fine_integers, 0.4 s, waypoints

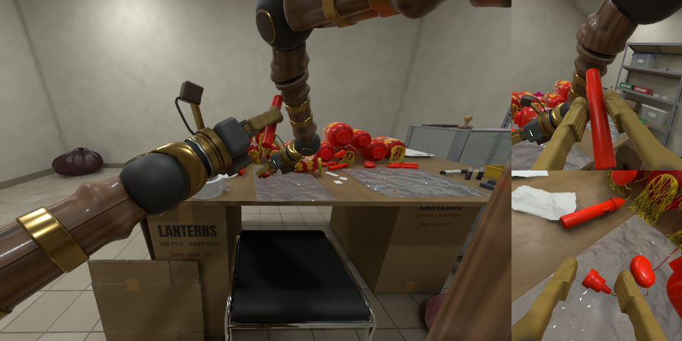R 552 -541 29, 78 -9 -62, -11 -99 0, 46. L 365 -321 226, -2 -94 33, -86 19 48, 18. Head -46 18. Camera 152 -67 240, 66 -68 -32, -72 -70 1
55218,-54068,2866,27757,-1616,13549,4608,36526,-32118,22570,11093,-6517,8781,1843,-8015,3111

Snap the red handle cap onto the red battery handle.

55177,-54059,5866,27766,-4933,12801,4608,36501,-32097,22607,11088,-6517,8784,812,-8023,3112
